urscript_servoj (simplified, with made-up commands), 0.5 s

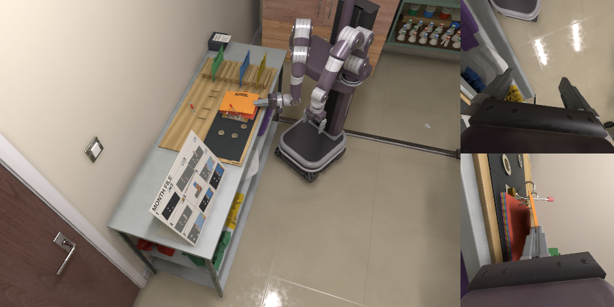R joints -39 49 48 80 79 -85 82, 484 -126 73, 77 -64 -7, 11 2 99, 1. L joints 7 9 38 99 0 33 -7, 403 230 113, 0 0 -100, 0 100 0, 94. Torso joints 685. Base. Camera 1416 864 1482, -34 -47 -81, -75 65 -6
right: servoj([-0.6835, 0.8599, 0.8354, 1.3898, 1.3784, -1.4898, 1.4343])
right: rq_move(254)
left: servoj([0.1164, 0.1657, 0.6713, 1.7275, -0.0018, 0.5773, -0.1150])
left: rq_move(0)
set_torso([0.685])
set_base([0.000, 0.000, 0.0000])

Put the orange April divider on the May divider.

right: servoj([-0.6862, 0.9308, 0.8311, 1.3336, 1.3799, -1.4837, 1.4467])
set_base([0.000, 0.000, -0.0002])
